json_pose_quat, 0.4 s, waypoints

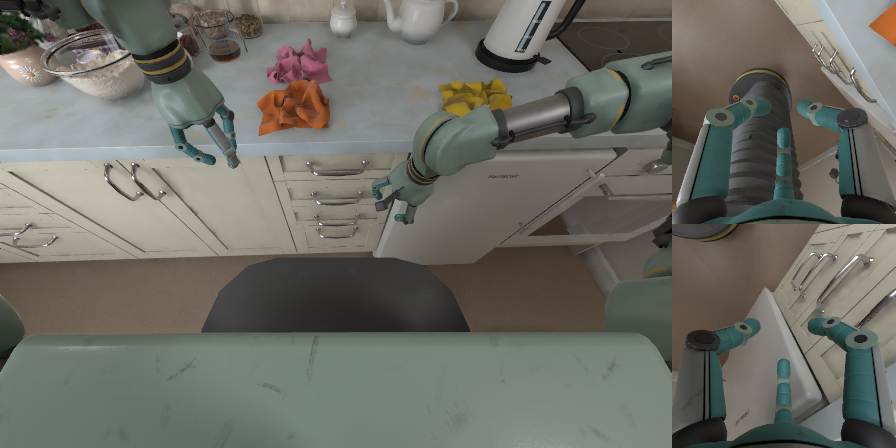R 437 -144 834, 23 9 -97, 96 16 25, 62, tips 0 -39 147, 34 19 146, -34 19 146. L 434 208 991, 0 -9 -100, 96 -27 2, 36, tips 0 26 146, 23 -13 147, -22 -13 146. Base. Head 0 60. Camera 92 0 1326, 50 0 -87, 0 -100 0
{"right": {"position": [0.437, -0.144, 0.834], "rotation": [0.060, 0.637, 0.761, 0.111], "gripper": 0.062, "thumb": [0.000, -0.039, 0.147], "index": [0.034, 0.019, 0.146], "middle": [-0.034, 0.019, 0.146]}, "left": {"position": [0.434, 0.208, 0.991], "rotation": [0.033, 0.795, 0.605, -0.027], "gripper": 0.036, "thumb": [0.000, 0.026, 0.146], "index": [0.023, -0.013, 0.147], "middle": [-0.022, -0.013, 0.146]}, "base": [0.000, 0.000, 0.000], "head": [-0.002, 1.046]}

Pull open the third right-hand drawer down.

{"right": {"position": [0.464, -0.076, 0.693], "rotation": [0.131, 0.653, 0.723, 0.185], "index": [0.033, 0.019, 0.147], "middle": [-0.034, 0.019, 0.147]}, "left": {"position": [0.434, 0.209, 0.990], "middle": [-0.023, -0.013, 0.146]}}
